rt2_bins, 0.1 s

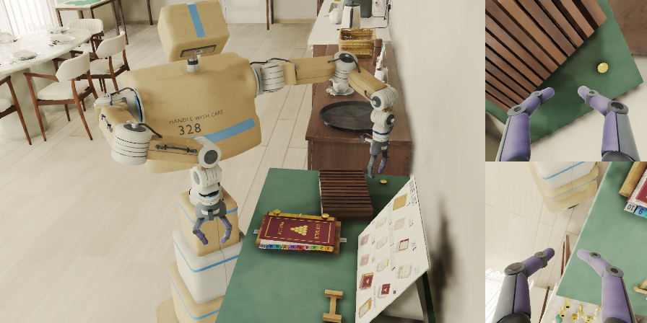R 331 -102 136, 0 0 -100, 39 92 0, 36, tips 0 -27 146, 0 26 147. L 237 622 101, -1 -1 -100, -27 96 -1, 38, tips 0 27 146, 0 -27 147. Base. Camera 1366 -468 1007, -79 37 -48, 45 89 -6

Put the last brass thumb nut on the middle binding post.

0 128 128 128 128 128 128 182 128 128 128 128 128 128 117 142 122 128 129 157 178 128 128 128 128 128 128 128 128 128
